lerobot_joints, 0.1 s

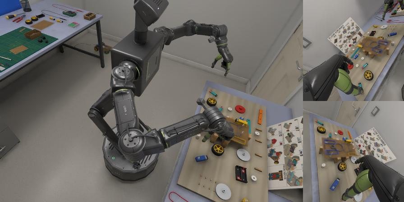R joints 81 56 -68 102 88 -68 0, 512 -206 1045, 0 0 -100, 71 70 0, 72, tips 15 -12 123, 15 105 124, 6 43 74, -10 40 66, -21 38 60. L joints 72 71 -51 117 88 -75 22, 443 254 1087, -4 -11 -99, -90 43 -1, 54, tips 15 0 124, 15 -94 126, 6 -44 74, -10 -40 66, -21 -39 59. Torso joints 431. Base. Camera 360 -762 1727, -20 66 -73, 91 40 10
{"right_j1.pos": 80.9, "right_j2.pos": 56.3, "right_j3.pos": -68.3, "right_j4.pos": 101.9, "right_j5.pos": 88.0, "right_j6.pos": -67.9, "right_j7.pos": -0.1, "right_grip.pos": 75, "right_thumb_x.pos": 15.1, "right_thumb_y.pos": -12.3, "right_thumb_z.pos": 123.0, "right_index_x.pos": 14.9, "right_index_y.pos": 105.4, "right_index_z.pos": 123.6, "right_middle_x.pos": 6.1, "right_middle_y.pos": 43.3, "right_middle_z.pos": 74.4, "right_ring_x.pos": -10.0, "right_ring_y.pos": 39.9, "right_ring_z.pos": 66.1, "right_little_x.pos": -21.2, "right_little_y.pos": 38.5, "right_little_z.pos": 60.3, "left_j1.pos": 72.4, "left_j2.pos": 70.6, "left_j3.pos": -51.0, "left_j4.pos": 117.4, "left_j5.pos": 87.5, "left_j6.pos": -74.9, "left_j7.pos": 22.1, "left_grip.pos": 56, "left_thumb_x.pos": 14.8, "left_thumb_y.pos": 0.4, "left_thumb_z.pos": 124.5, "left_index_x.pos": 15.1, "left_index_y.pos": -94.1, "left_index_z.pos": 125.5, "left_middle_x.pos": 5.9, "left_middle_y.pos": -43.5, "left_middle_z.pos": 74.3, "left_ring_x.pos": -9.9, "left_ring_y.pos": -40.3, "left_ring_z.pos": 66.1, "left_little_x.pos": -21.4, "left_little_y.pos": -38.8, "left_little_z.pos": 59.3, "t1.pos": 431.0, "forward.pos": 0.0, "left.pos": 0.0, "turn_left.pos": 0.0}

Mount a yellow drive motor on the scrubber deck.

{"right_j1.pos": 81.0, "right_j2.pos": 56.3, "right_j3.pos": -68.3, "right_j4.pos": 101.7, "right_j5.pos": 88.1, "right_j6.pos": -68.1, "right_j7.pos": -0.2, "right_grip.pos": 75, "right_thumb_x.pos": 15.1, "right_thumb_y.pos": -12.3, "right_thumb_z.pos": 123.0, "right_index_x.pos": 14.9, "right_index_y.pos": 105.4, "right_index_z.pos": 123.6, "right_middle_x.pos": 6.1, "right_middle_y.pos": 43.3, "right_middle_z.pos": 74.4, "right_ring_x.pos": -10.0, "right_ring_y.pos": 39.9, "right_ring_z.pos": 66.1, "right_little_x.pos": -21.2, "right_little_y.pos": 38.5, "right_little_z.pos": 60.3, "left_j1.pos": 70.0, "left_j2.pos": 62.6, "left_j3.pos": -53.4, "left_j4.pos": 111.6, "left_j5.pos": 80.9, "left_j6.pos": -70.8, "left_j7.pos": 29.4, "left_grip.pos": 56, "left_thumb_x.pos": 14.8, "left_thumb_y.pos": 0.5, "left_thumb_z.pos": 124.5, "left_index_x.pos": 15.2, "left_index_y.pos": -94.3, "left_index_z.pos": 125.5, "left_middle_x.pos": 5.9, "left_middle_y.pos": -43.5, "left_middle_z.pos": 74.3, "left_ring_x.pos": -9.9, "left_ring_y.pos": -40.3, "left_ring_z.pos": 66.1, "left_little_x.pos": -21.4, "left_little_y.pos": -38.8, "left_little_z.pos": 59.3, "t1.pos": 431.0, "forward.pos": -0.3, "left.pos": 0.0, "turn_left.pos": 0.0}
